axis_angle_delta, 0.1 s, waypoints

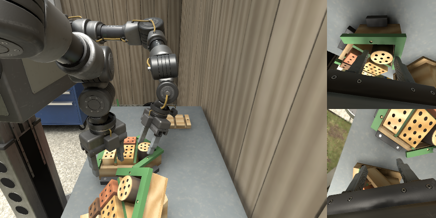R 391 -209 982, 0 0 -100, 59 81 0, 70. L 467 -60 937, -32 -26 -91, 62 -78 0, 62. Base. Camera 590 -610 1392, -10 87 -48, 99 12 1

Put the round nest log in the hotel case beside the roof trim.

right position: -0.1 -0.1 0.1; rotation: 0.85 -0.03 0.53 0.8
left position: 0.0 -0.1 1.3; rotation: 0.77 0.14 -0.63 0.6
base: 0.1 0.0 0.0
